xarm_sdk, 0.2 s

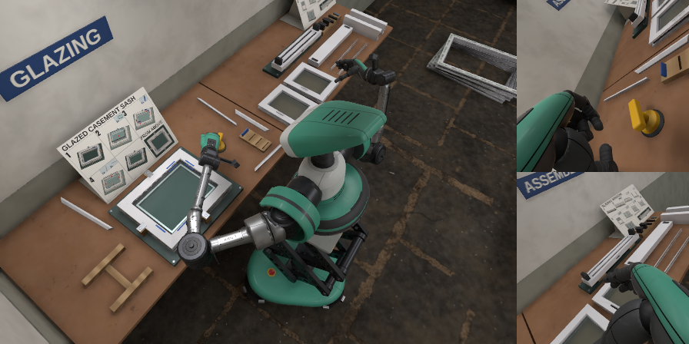R 253 -527 303, 78 35 -52, 41 -91 0, 96, tips 15 -12 123, 21 106 124, 4 106 125, -13 107 122, -28 104 102. L 518 44 144, 41 -18 -89, -40 84 -36, 10, tips 18 -29 107, 18 -65 108, 6 -44 74, -10 -41 66, -21 -39 60. Base. Camera -78 657 1263, 27 -47 -84, -82 -57 5
right.set_servo_cartesian([252.6, -526.8, 303.1, 179.7, -58.6, 24.6])
right.set_gripper_position(850)
right.move_thumb(14.9, -12.0, 123.1)
right.move_index(21.1, 105.6, 124.2)
right.move_middle(3.9, 106.3, 125.3)
right.move_ring(-12.6, 106.7, 121.6)
right.move_little(-28.1, 104.4, 102.2)
left.set_servo_cartesian([518.0, 43.8, 144.2, -158.2, 16.0, -148.1])
left.set_gripper_position(85)
left.move_thumb(17.6, -29.5, 106.7)
left.move_index(17.9, -64.5, 107.7)
left.move_middle(6.1, -43.7, 74.1)
left.move_ring(-9.7, -40.5, 66.4)
left.move_little(-21.2, -39.1, 59.6)
base.move(0.0, 0.0, 0.0)

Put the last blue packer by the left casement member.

right.set_servo_cartesian([252.8, -526.7, 303.1, 179.6, -58.6, 24.7])
left.set_servo_cartesian([506.0, 12.5, 148.6, -151.1, 14.0, -138.8])
left.set_gripper_position(94)
left.move_thumb(16.6, -24.5, 105.7)
left.move_index(17.9, -61.5, 106.7)
left.move_middle(6.1, -43.8, 74.1)
left.move_ring(-9.7, -40.5, 65.4)
left.move_little(-20.9, -39.1, 59.5)
